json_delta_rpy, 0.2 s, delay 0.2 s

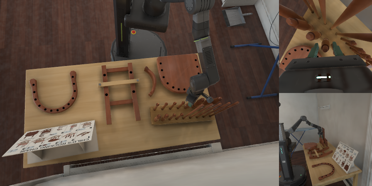R 358 -629 193, 20 -13 -97, -54 -84 0, 48. Base. Camera 6 -995 1303, 3 32 -95, 99 13 7

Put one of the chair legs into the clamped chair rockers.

{"arm": {"position": {"x": -0.1, "y": 0.2, "z": -0.9}, "grip": 0.07}}
